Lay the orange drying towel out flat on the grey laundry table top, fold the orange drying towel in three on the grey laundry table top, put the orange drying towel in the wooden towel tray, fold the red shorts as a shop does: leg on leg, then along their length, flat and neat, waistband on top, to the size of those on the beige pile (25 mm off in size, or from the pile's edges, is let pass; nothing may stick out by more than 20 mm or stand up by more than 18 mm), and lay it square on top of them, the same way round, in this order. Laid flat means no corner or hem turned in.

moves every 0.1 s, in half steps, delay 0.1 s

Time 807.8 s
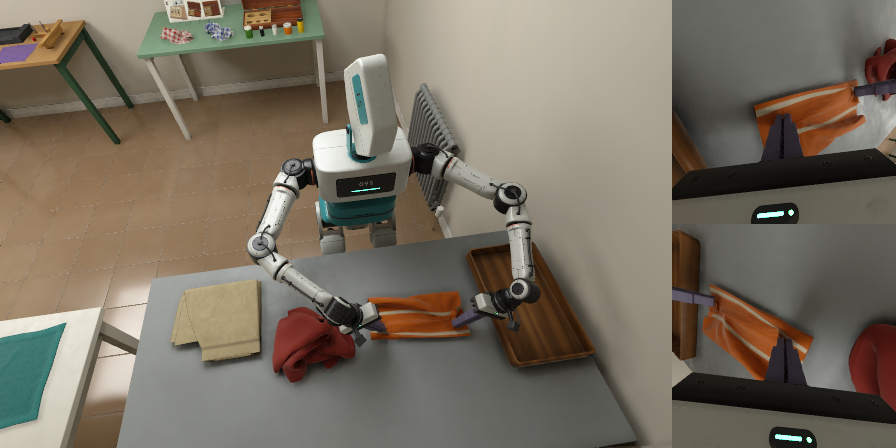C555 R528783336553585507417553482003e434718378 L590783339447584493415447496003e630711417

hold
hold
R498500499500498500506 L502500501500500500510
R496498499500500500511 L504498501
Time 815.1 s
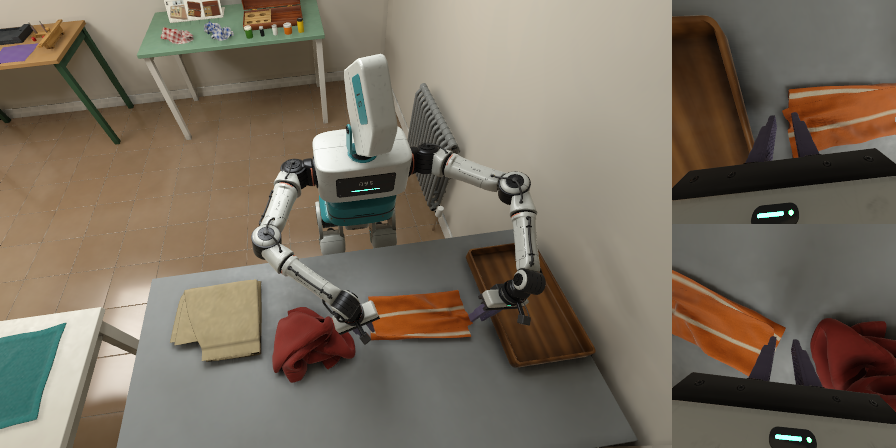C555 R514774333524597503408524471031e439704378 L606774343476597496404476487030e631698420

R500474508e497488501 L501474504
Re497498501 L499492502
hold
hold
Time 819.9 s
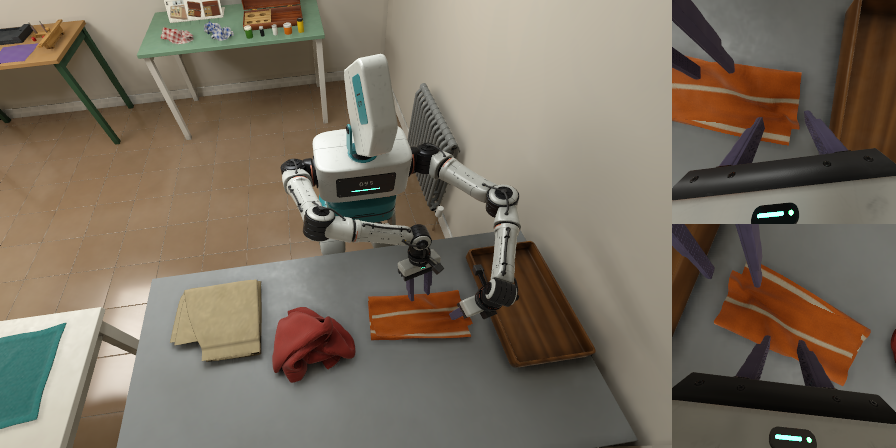C555 R562772361512595472407500462051e480692384 L595772346495598517595500531075e618702407

hold
hold
Re494520492
Re490540486
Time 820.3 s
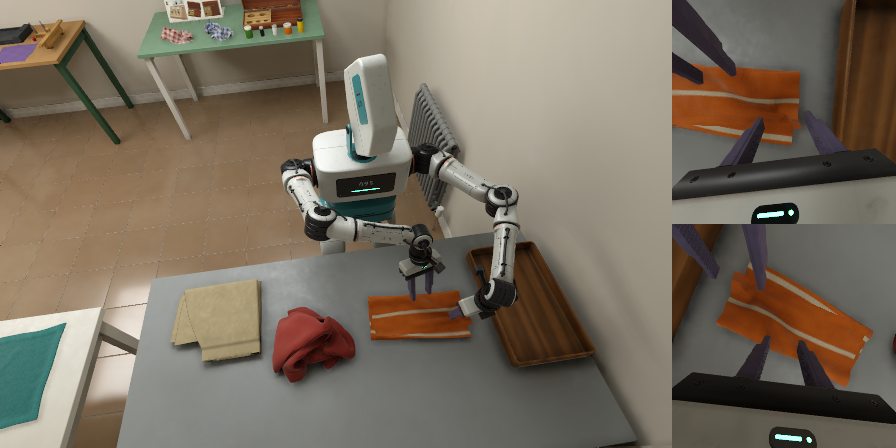C555 R562772361512595471407500462051e480692384 L595772346495598517595500530075e618702407

Re492552485
Re495552488
R512508502 L490506505502506501500
R529518503 L479514512506512500500
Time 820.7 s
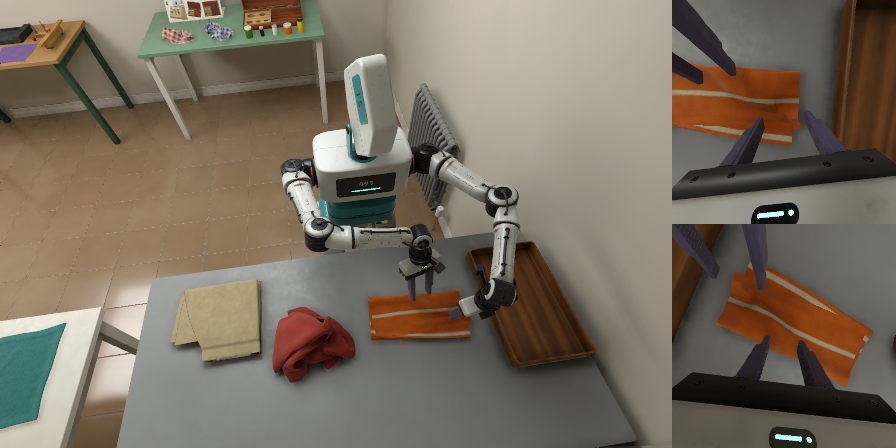C555 R563773362512595472407500462051e480704381 L594773346495598517596500529075e618702407

R538522506 L472520516508514500500
R538524506 L472520516508514502500
R538522506 L470518516508516502500
R536522505 L472518514508514502500
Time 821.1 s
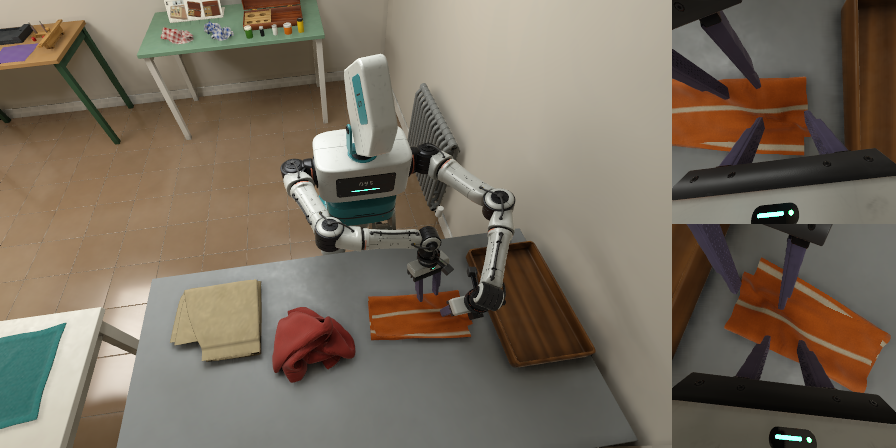C555 R571778363512595472407500462051e488707385 L588777350496597524598500518075e615704405

R524522503e518524510 L480520510504510501500
R508520500 L491518508
R502518501 L498518508
R501516498e497520497 L500520506
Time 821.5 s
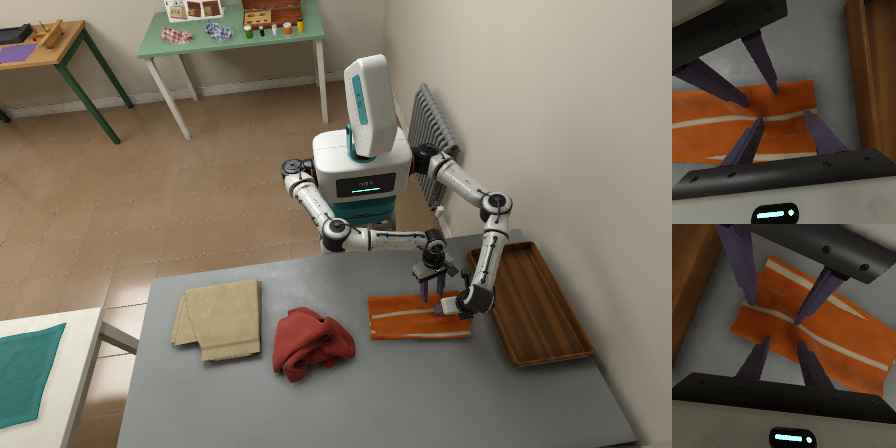C555 R574782363512595472407500462051e491712386 L585781352497597525599500513075e615706404

R500518500e498526499 L500520506
R498518499e498524499 L501518504
R500512500 L500512500
L501504496
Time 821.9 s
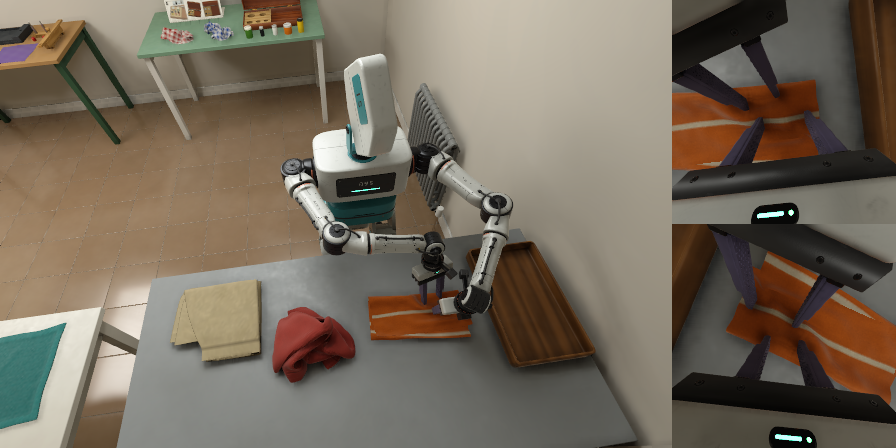C555 R574785363512595472407500462051e491716386 L585785353497597526599500513075e616708404

R500502500 L502502488498500499500
L502502480496500499500
L503500478494500500500
L503500478492500500500
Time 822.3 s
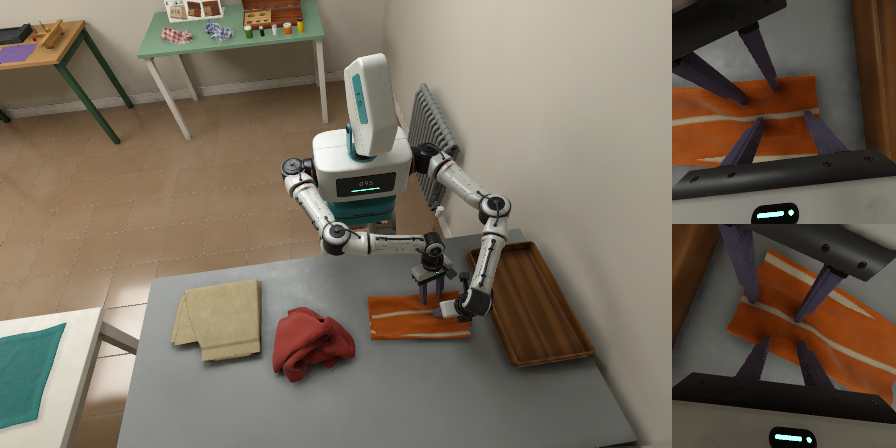C555 R574786363512595471407500462051e491716386 L585785350497597524599500513075e614708403

L503500478492500498500
L503500478494500498500
L503500478494500500500e491492495
L503502478492500500500e493492496
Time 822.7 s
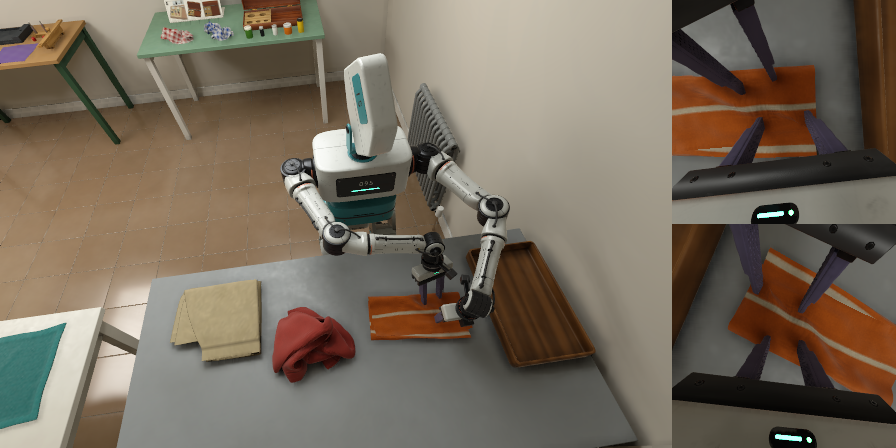C555 R574786363512595471407500462051e491716386 L586785345498598518599500513075e612708402

L503500476492500500500
L503500476492500500500
L503500478492500498500
L503500478494500498500
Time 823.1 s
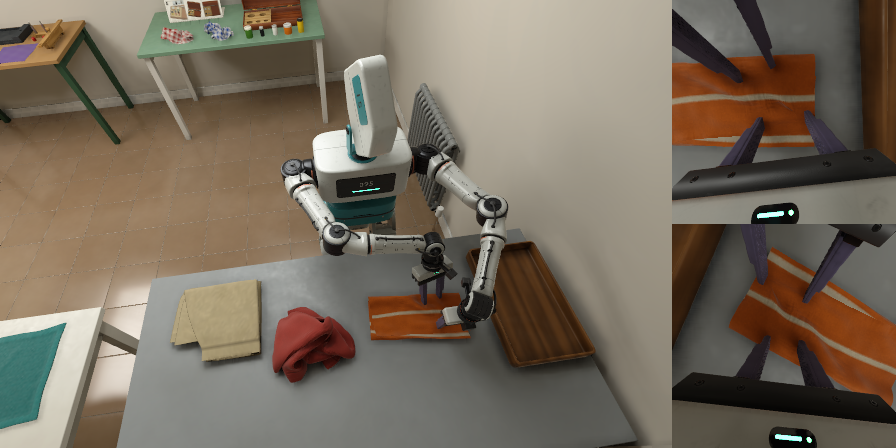C555 R574786363512595471407500462051e491717386 L587785339499599512599500513075e611708402

L503500478494500500500
L503502478492500500500
L503502476492500500500
L503500476494500498500
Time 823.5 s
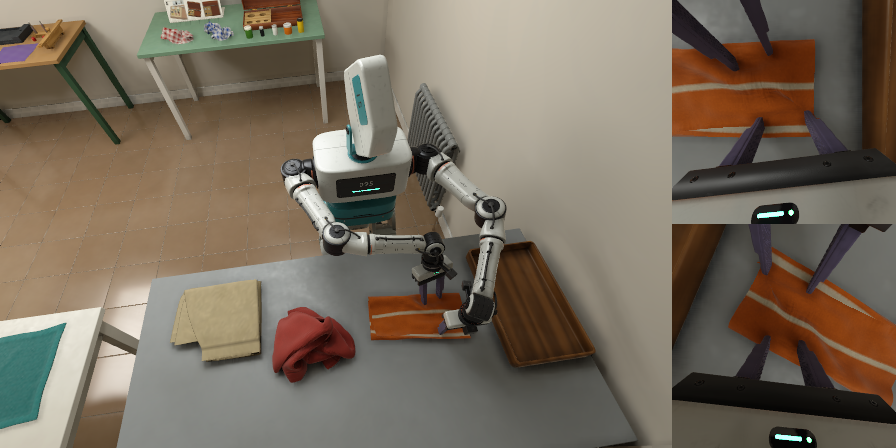C555 R574786363512595471407500462051e491717386 L587785334499600507599500513075e610708401

L503500478494500498500
L503502478492500500500
L503502478492500500500
L503500478494500498500
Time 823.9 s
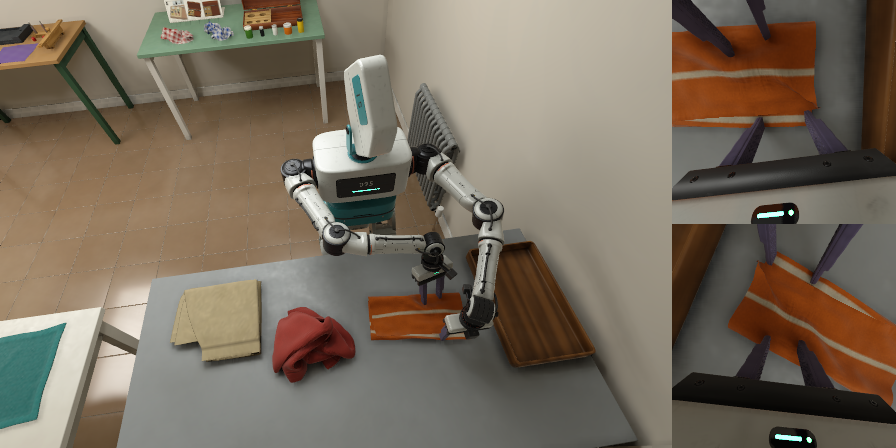C555 R574786363512595471407500462051e491717386 L588786330500600503599500513075e608709400

L500500485496500499500
hold
hold
R500502500 L500488500
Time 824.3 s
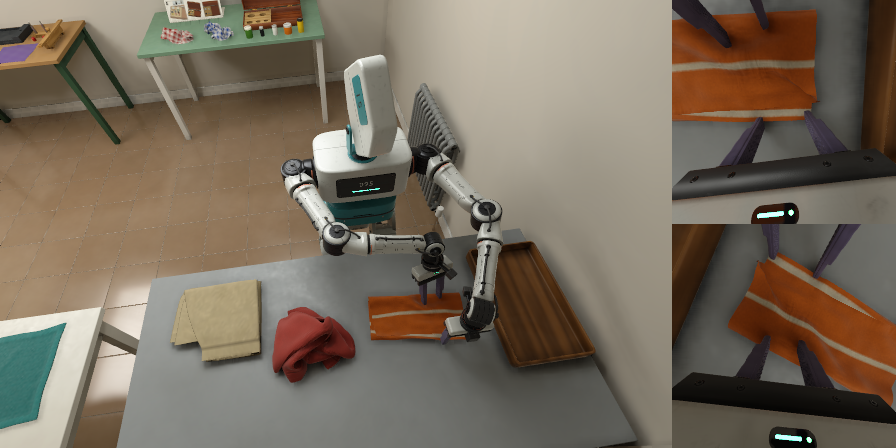C555 R574786363512595471407500462051e491717386 L588786328500600501599500513075e607709399

R500502500500500500505 L500474500
R493484502 L502462507
R486464506500500500510 L503458516e517470512
R481452507 L505454518
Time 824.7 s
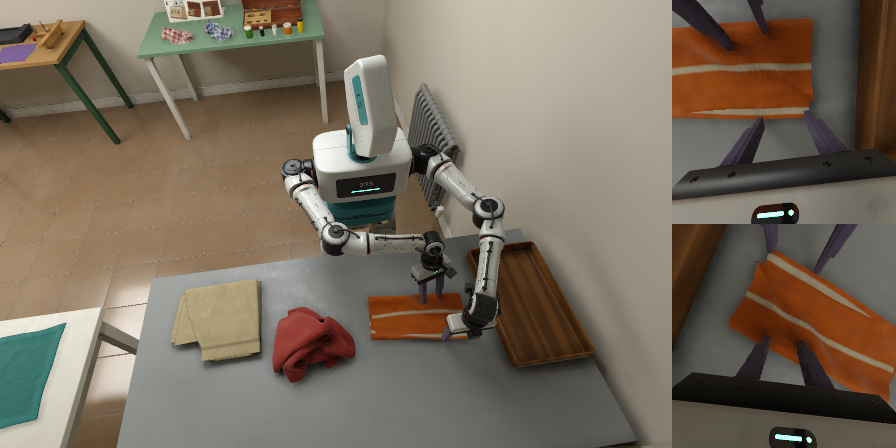C555 R573782364512595471407500462061e489715385 L589778329500600500599500514075e609705401

R477454505502500501505 L503456518500498500496
R458474501510508503500 L505470518500486500500
R438492497516518503505 L507482517500472500492
R427502498520524504500e452502481 L509488518500466500500
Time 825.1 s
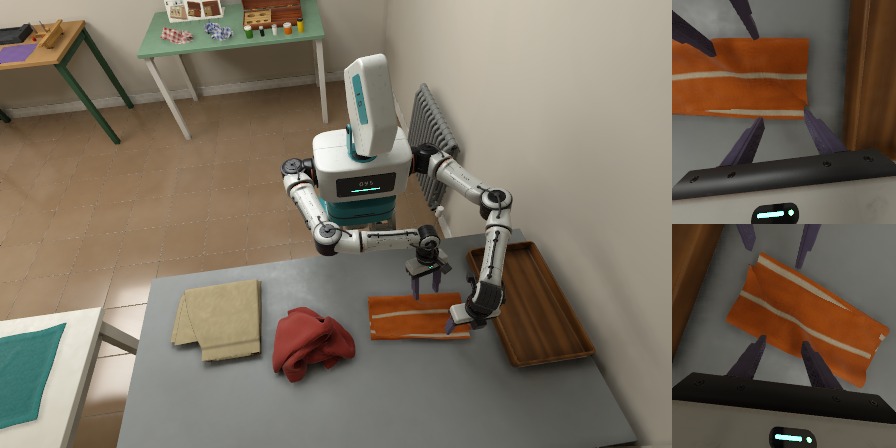C555 R566776364510596475406501466070e485712383 L590772333500600500598500521075e613701403

R425500499522524505505e451496483 L509488518500466500490
R425498499522522505500 L510490520502466501500e516486516
R425500499522522505505 L509490519502466501496
R425502499521522507500 L507488517500466500500
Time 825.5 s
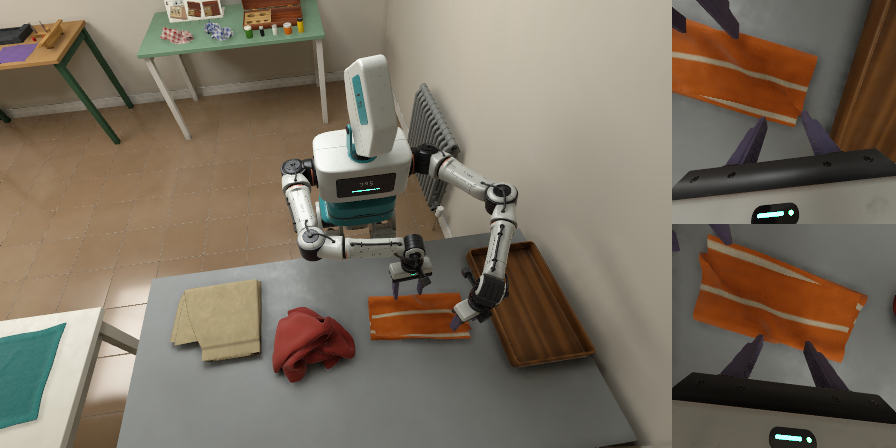C555 R547776364504600491401502486081e470712378 L592769337500600500587500548060e618698408

R431504499519520506500 L509490518500466500500
R456514499511514504500 L509494518500466500500
R483528501 L507498517500464500500
R495534503 L507500517502464501500
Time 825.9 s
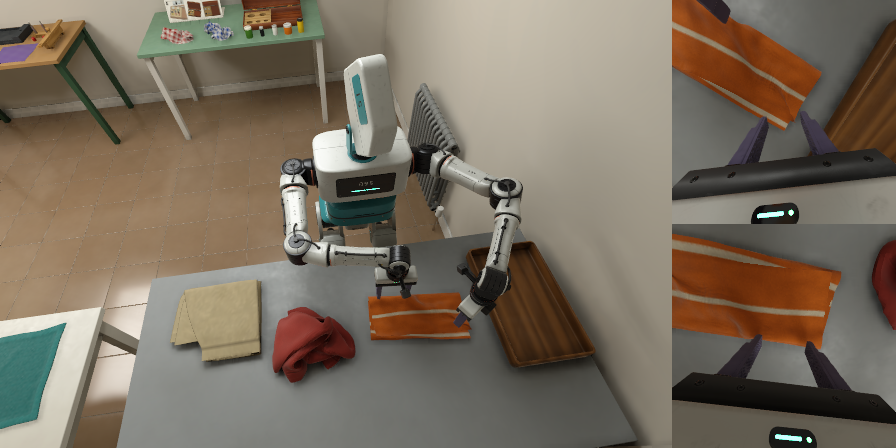C555 R537778364501600500400501496081e463714377 L593767341500600500574500567060e621697410

R497532503 L505500516502464501500
R496532501 L503500516500464500500e511490512
R496530501 L505500516500464500500
R497520501 L502500513500464500500
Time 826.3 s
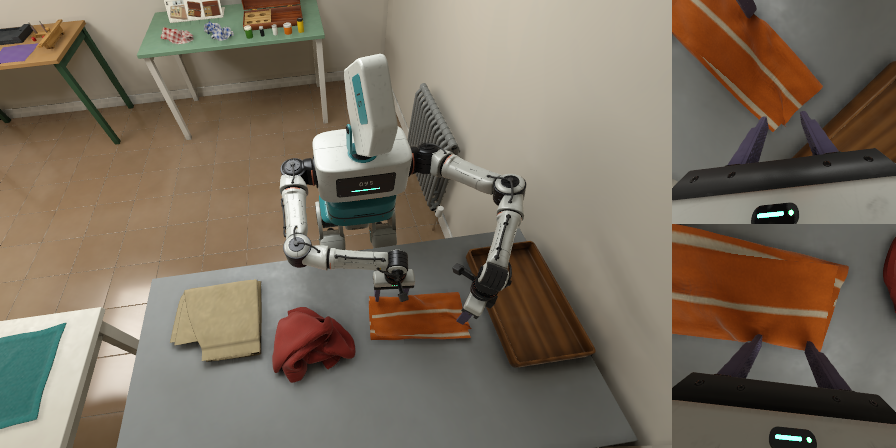C555 R536785364500600500400500496081e462718377 L595767344500600500553500585060e623696413

R498504499 L500502513500464500500
R493478502 L500500508500464500500
R486450506 L500500506502464501500
R483434507 L498500506502464501500
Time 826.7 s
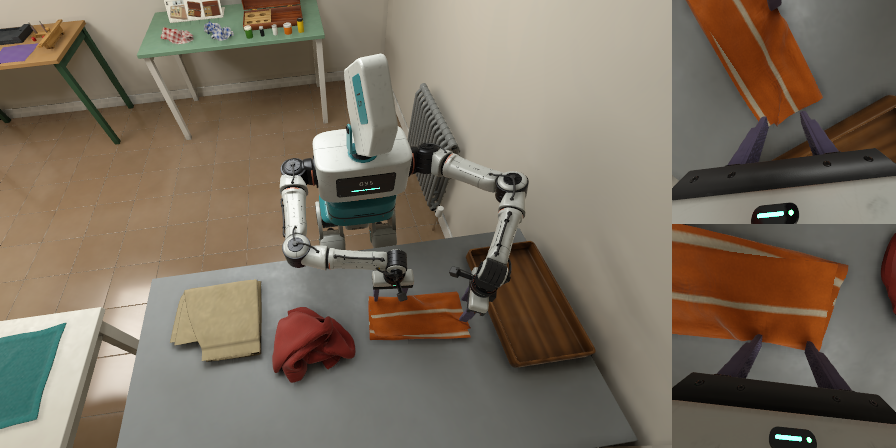C555 R535783365500600500400500496081e461718376 L595767346500600500527500596060e625695415

R479434506500500500496 L498500506500464500497e501490504
R462444509498498499500 L501500504500464500500
R441452513494496500493 L499498504500464500495
R434458517494496500500 L499500504500464500500
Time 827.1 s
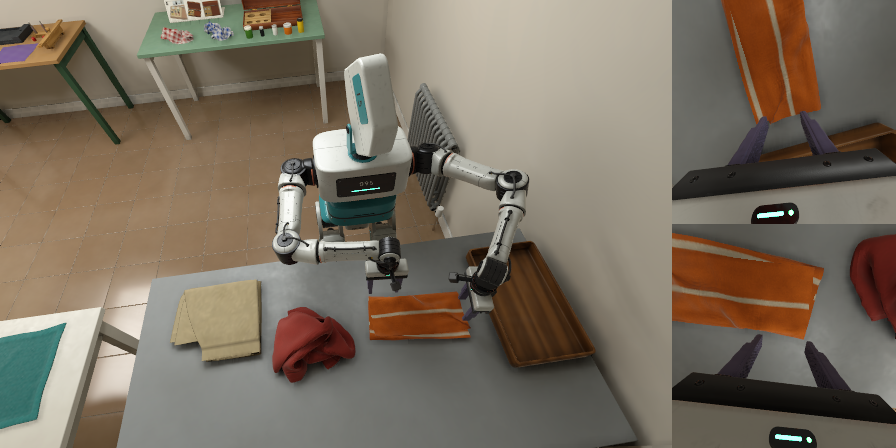C555 R526768367501600497400501495074e451711376 L594767348500600500496500600055e626694416

R432460516494496500497e431474508 L499500504500464500497
R434458515494496500500 L501500503500464500500
R434458517494496500496 L499500504500464500500
R432460516494496500500 L499500504500464500500e499488504
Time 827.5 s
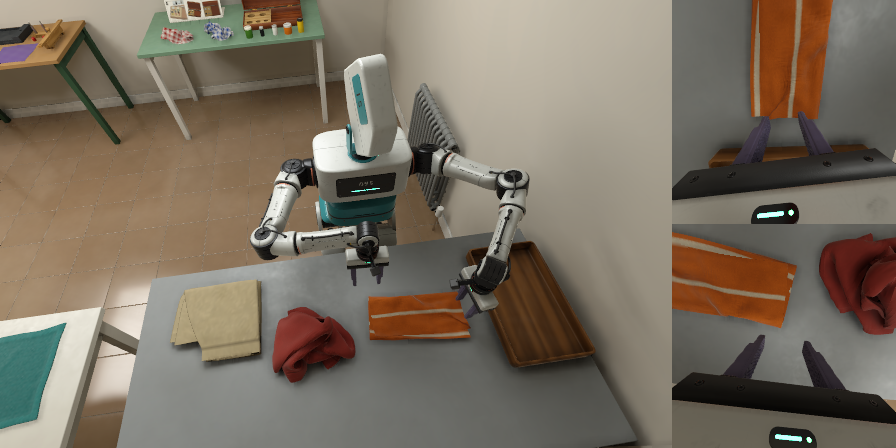C555 R511759371502600491400501492067e436706378 L594767348500600500468500595052e626694416

R432460516494496500497 L499500504500464500495
R433458514493496502500e437460528 L499498504500464500500
R434458515493498502497e435456534 L501500504500464500500
R434458517494498500500e436472537 L501500504500464500500
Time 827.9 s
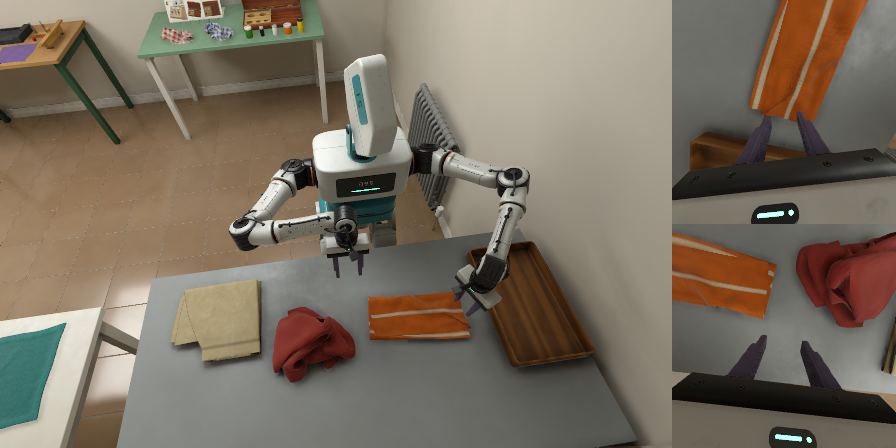C555 R498751374502599486401501489061e425701382 L594767349500600500446500584047e626692417

R438462516496496501500 L499500502500466500500
R462478509497498501500 L499500502500480500500
R487494502 L500500500500494500497
R500500500
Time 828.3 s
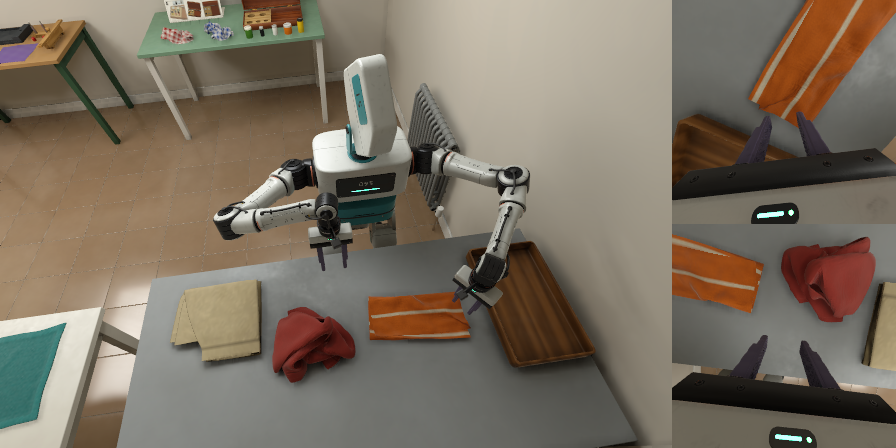C555 R488745376503598482401501487061e413697389 L594767350500600500431500572047e626692417

hold
hold
hold
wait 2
R536516492502500501491
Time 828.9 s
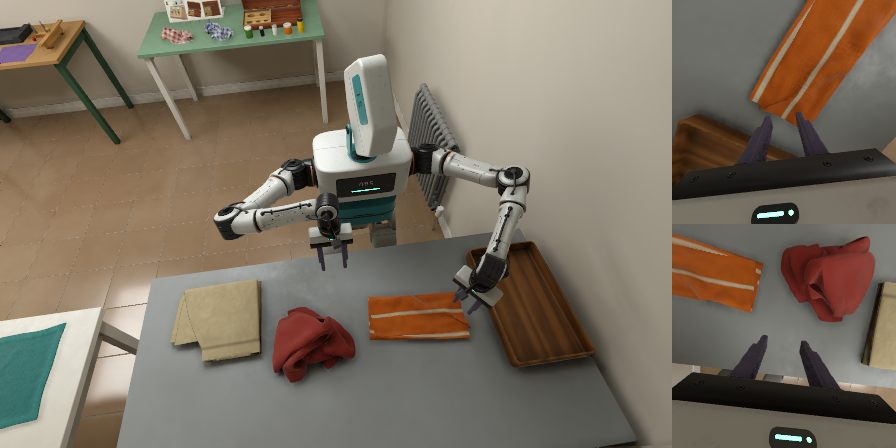C555 R488745376502598483401500488061e414697389 L594767350500600500431500572044e626692417

R573534487504502499482
R589542484504504499500
R586540485504504501473
R586538485504504499500
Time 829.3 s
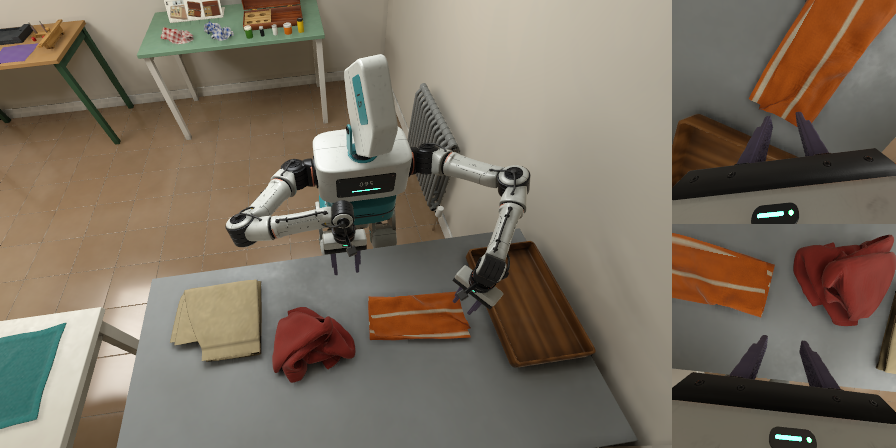C555 R503752374502599486401500489057e430699381 L594767350500600500431500572044e626692417

R589538484503504499478
R586540485503504499500e581510483
R586540485503504499491
R586540485503504499500
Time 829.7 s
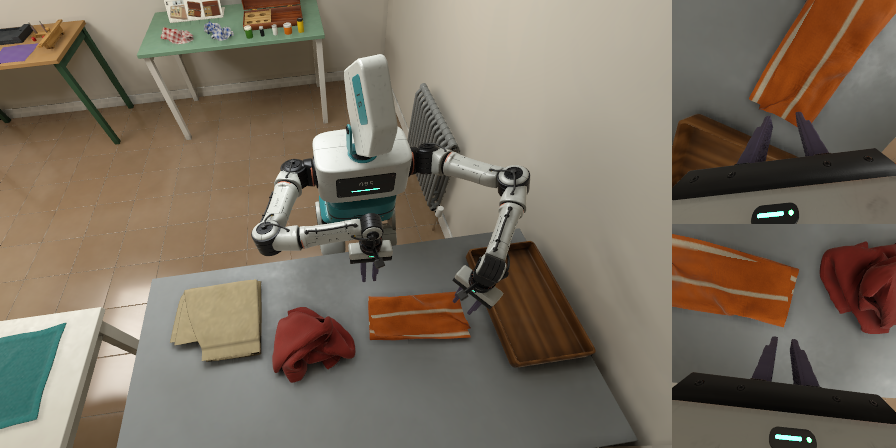C555 R522760370501599489400500492016e449702377 L594767350500600500431500572044e626691417

R586540485504504499493
R587540483504504499500
R583540484503504499500
R562534490501502498500
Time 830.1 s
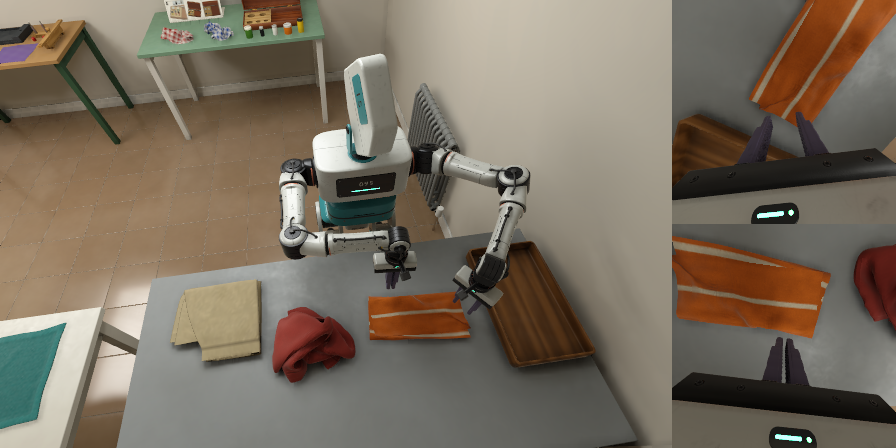C555 R538768368500600493400499495006e464706377 L594767350500600500431500572044e626691417

R537530495
R526528496
R525528495
R515528498
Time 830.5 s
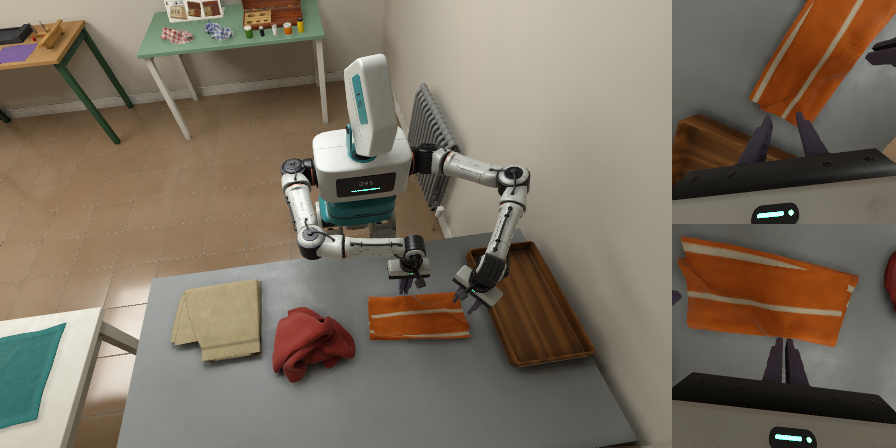C555 R549776366500600493400500496006e475711379 L594767350500600500431500573044e626691417

R504528499e502506501
R500528500
R500528500
R500528500
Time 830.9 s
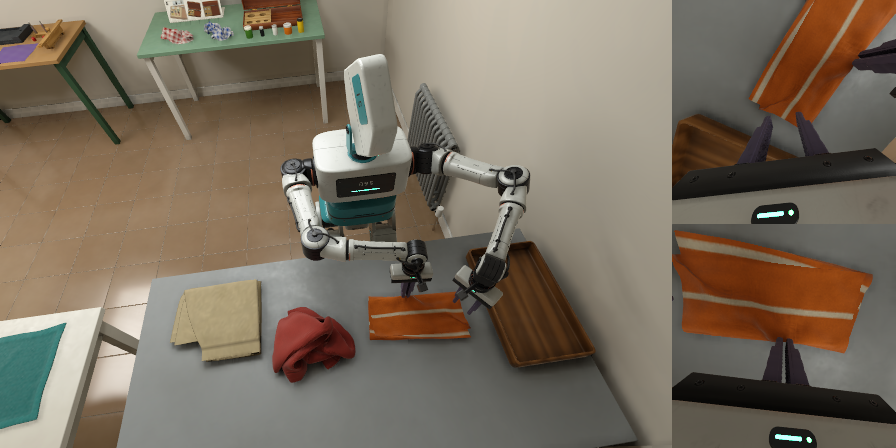C555 R550781366500600493400500496006e476712379 L594767350500600500431500573044e626691417

R500526500500500500508
R500516500
R500506500
hold
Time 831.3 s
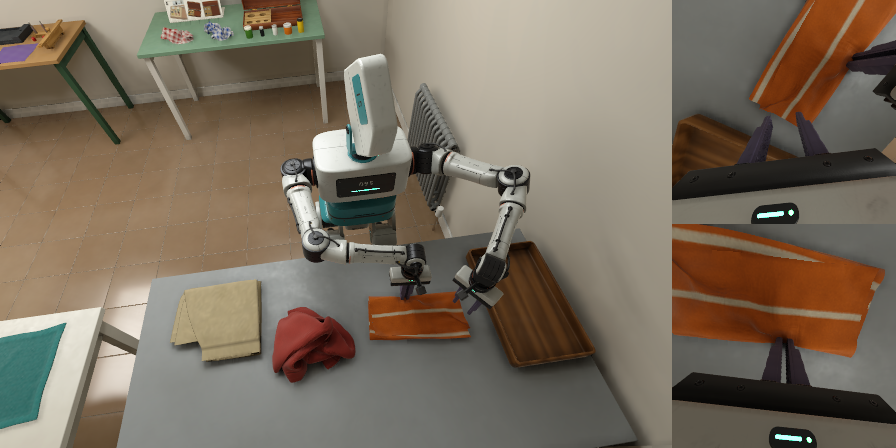C555 R550787366500600493400500496014e476715379 L594767350500600500431500572044e626691417

R500500500500500500509
hold
R500500500500500500509
hold
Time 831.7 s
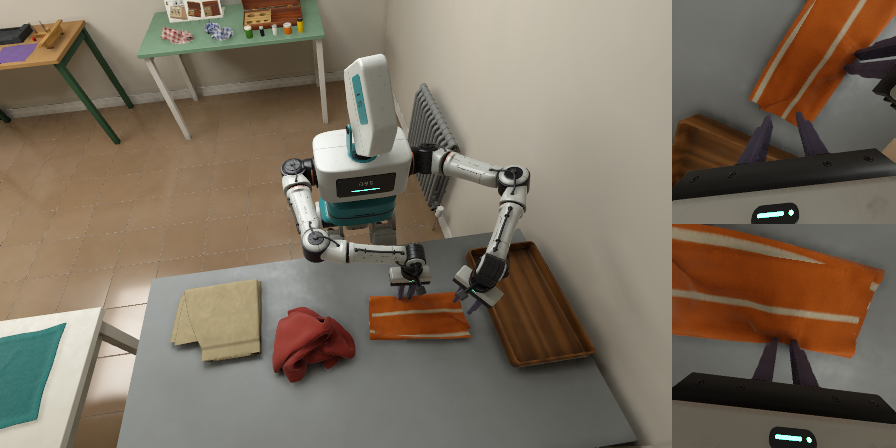C555 R550787366500600493400500496031e476715379 L594767350500600500431500572044e626691417

R500500500500500500508
hold
R500496500
R497472501
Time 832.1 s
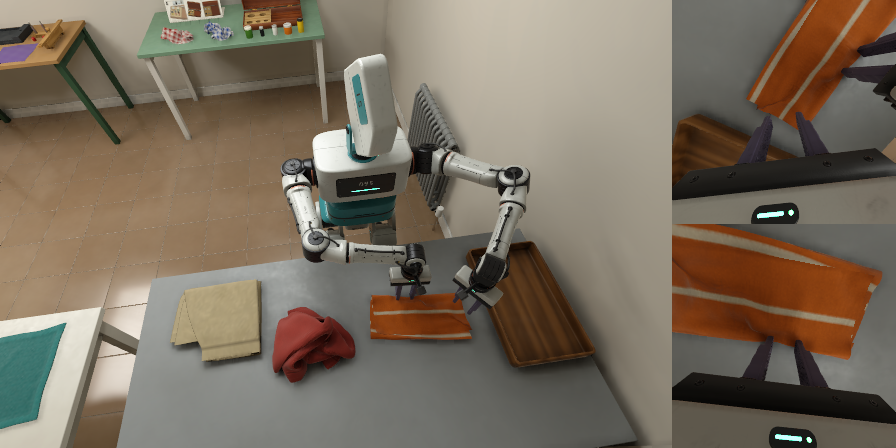C555 R550787366500600493400500496040e476715379 L594767350500600500431500572044e626691417

R493446502
R491436501
R487436502500500500504
R456446507498498499500
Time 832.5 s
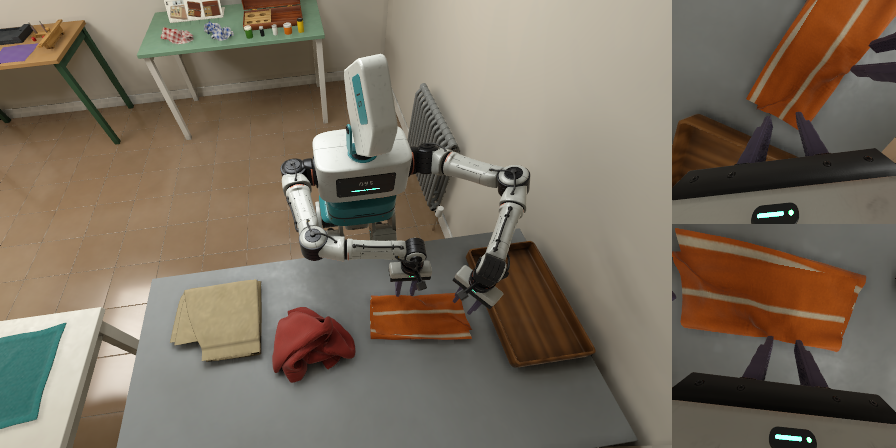C555 R549777366500600493400500496040e474711379 L594767350500600500431500572044e626691417

R423454511496498499507e418470487
R407458515496496499500e409472490
R407458515497496501503e409478497
R407460515497496501500e411478503
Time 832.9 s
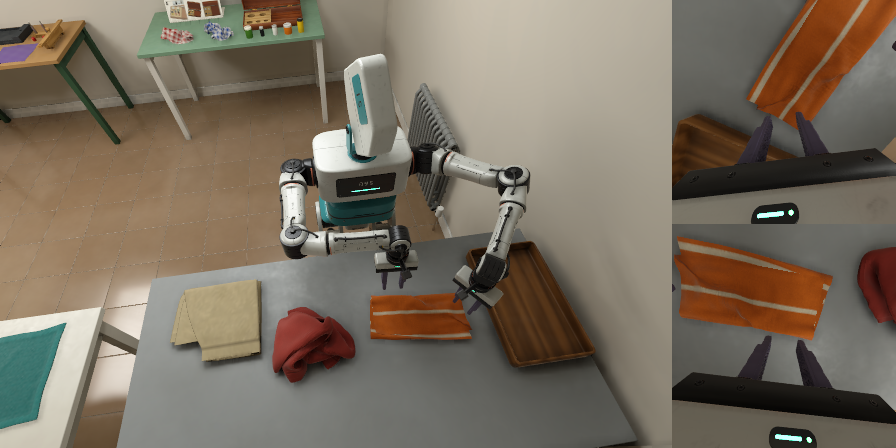C555 R533765369502599490400501493050e454703377 L594767350500600500431500573044e626691417

R407460515497496501504
R407458515496496501500
R407458515497496501503 L500500500
R407460515497498501500
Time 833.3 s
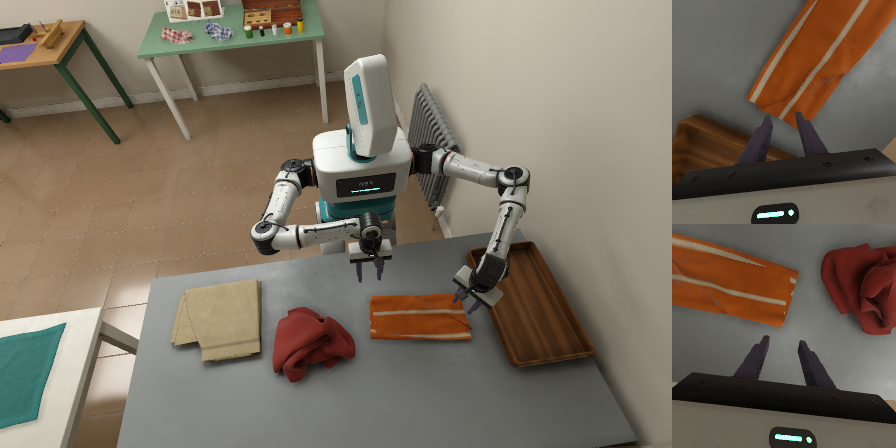C555 R513756372503599486400501490057e434699380 L594767350500600500431500572044e626692417

R407460515497498501503
R407460515496496501500
R414462515497496501500
R446476510499498502500
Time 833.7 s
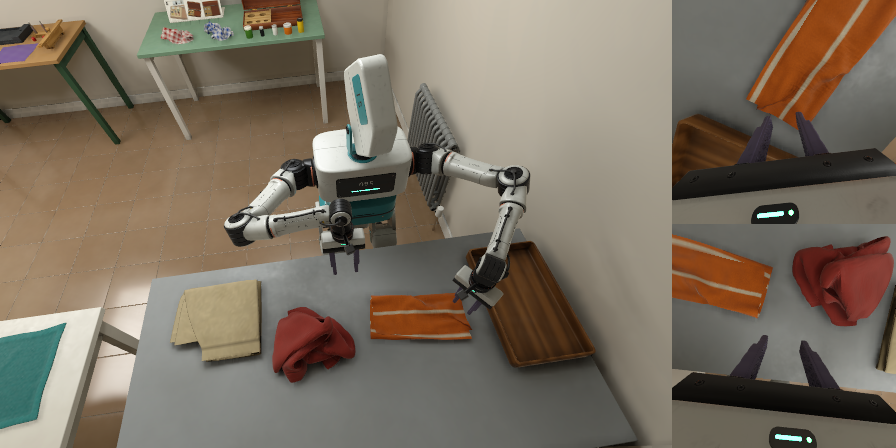C555 R495748375503599483401501488060e419698386 L594767350500600500431500572044e626692417

R482492503
hold
hold
L497508501500484500500
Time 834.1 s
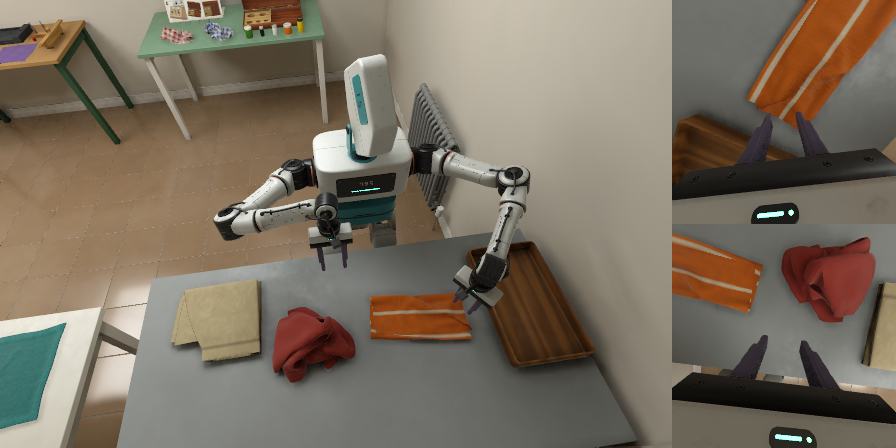C555 R488745376503598483401501487060e413698389 L594767350500600500431500572044e626692417

L496516501500468500503
L496520499500464500500
L494518498500464500500
L494518500500462500500
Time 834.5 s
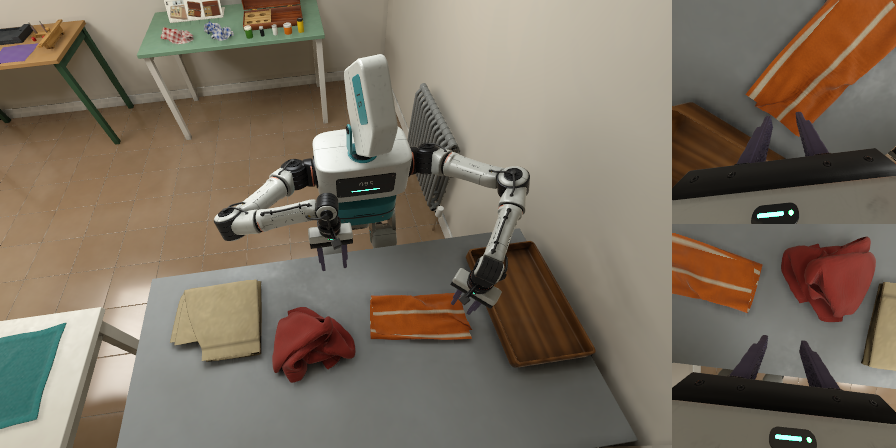C555 R488745376503598483401501487060e414698389 L594770350500600500419500558047e626692417

L496518501500462500500e497498497
L496518499500464500500e495496496
L494518498500464500500
L496520499500464500503
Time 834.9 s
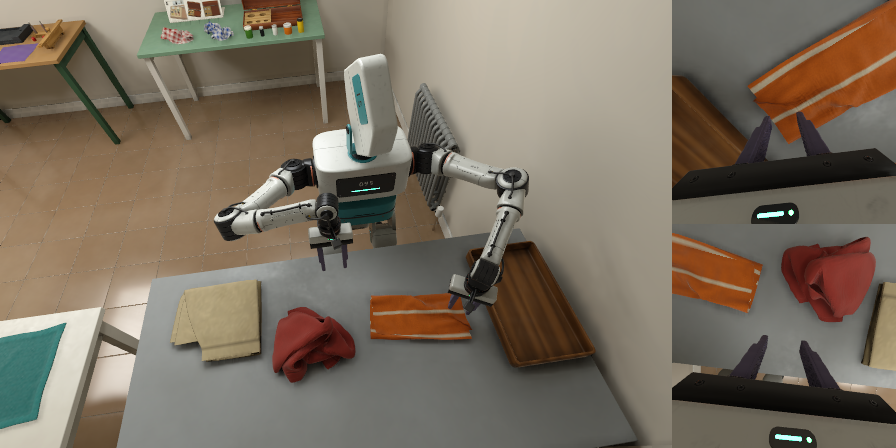C555 R488745376503598483401501487060e414698389 L592774349500600500406500533047e625692416

L496518499500464500500
L496518501500464500500
L496518501500466500500
L496520499500480500500
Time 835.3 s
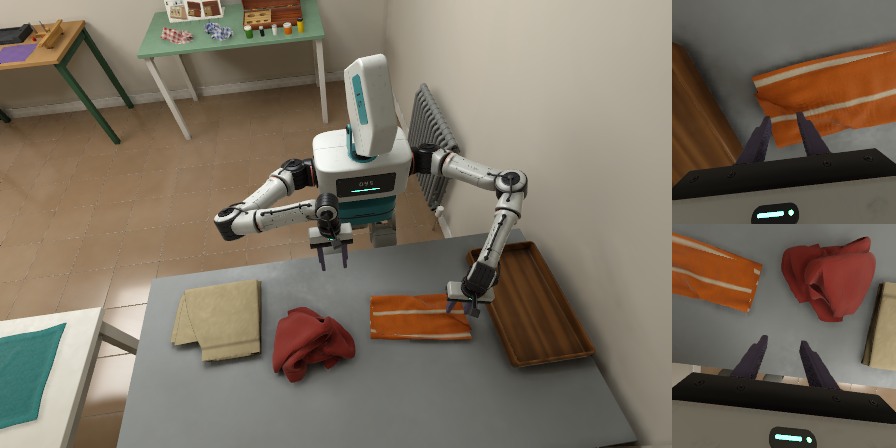C555 R488745376503598483401501487060e414698389 L591779349500600500400500503049e625694415

L498522499
L500522500
L500522500e499504497
L500522500e499504497
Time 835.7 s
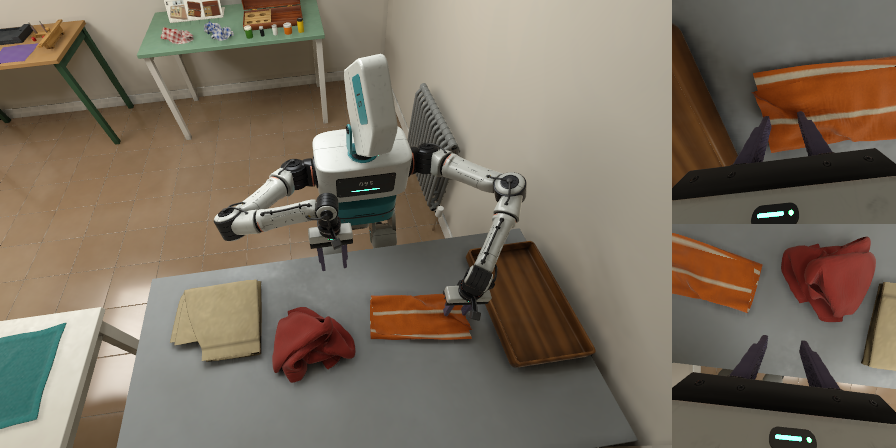C555 R488745376503598483401501487060e414698389 L591783349500600500400500497050e624696413

L500520500e499506497
L500514500
hold
L502506501500500500492
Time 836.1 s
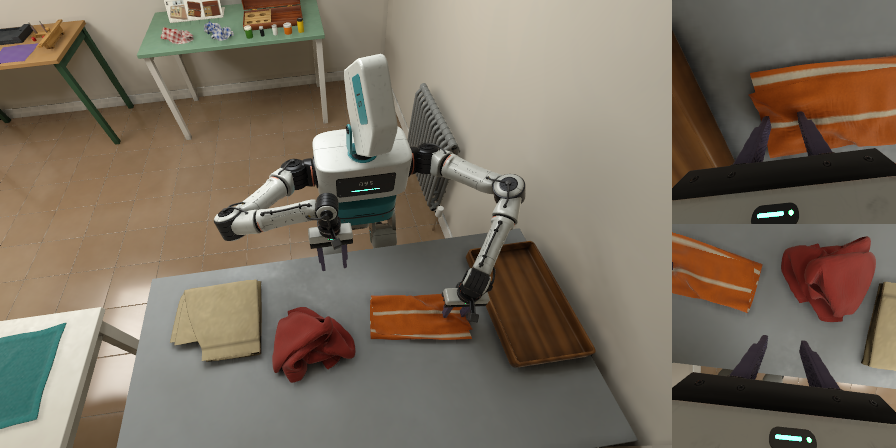C555 R488745376503598483401501487060e414698389 L591786349500600500400500497050e624697413

L500504500
hold
hold
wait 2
L499504502499500502495
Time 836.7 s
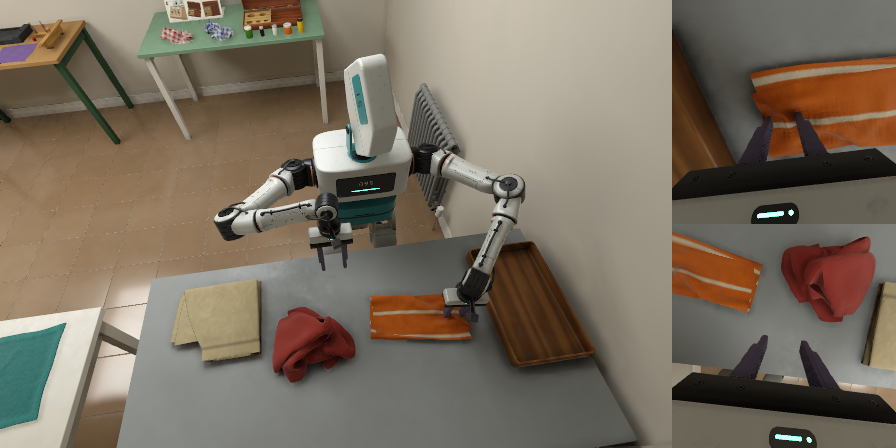C555 R488745376503598483401501487060e414698389 L591786349500600500400500497043e624696413

hold
L497504501
hold
L497506501502500501493
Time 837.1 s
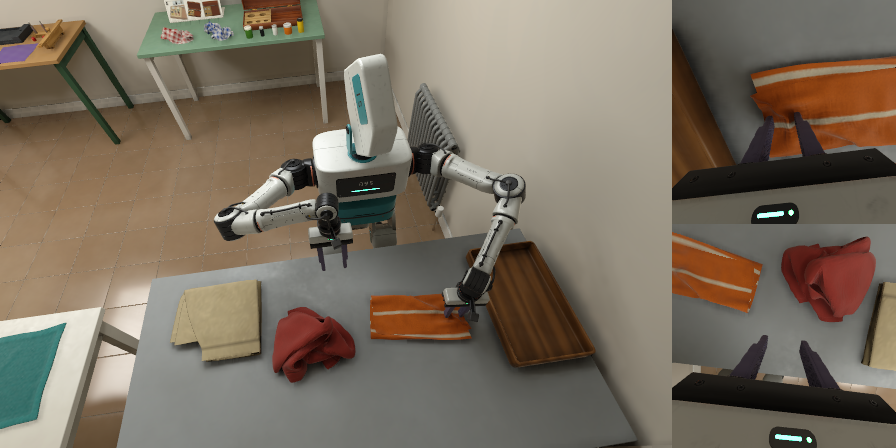C555 R488745376503598483401501487060e414698389 L591786349500600499400500497038e624696413

hold
L497504501
hold
L497504501500500500495
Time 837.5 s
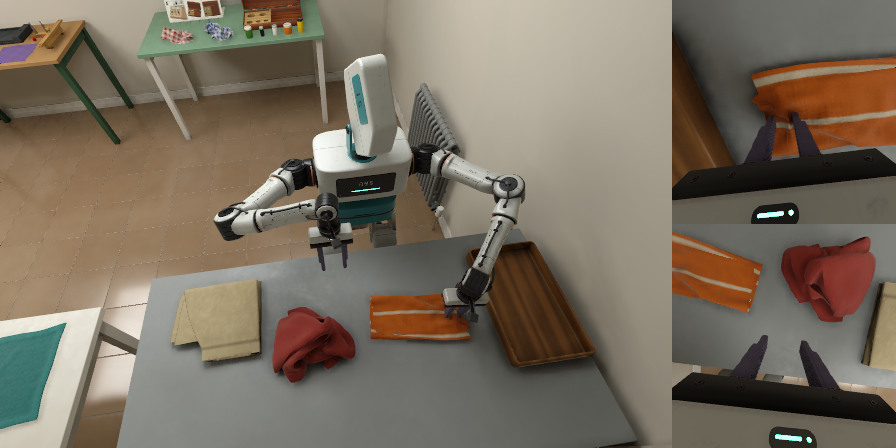C555 R488745376503598483401501487060e414698389 L590786349500600500400500497031e624697413

hold
hold
hold
L497506501502500501493
hold
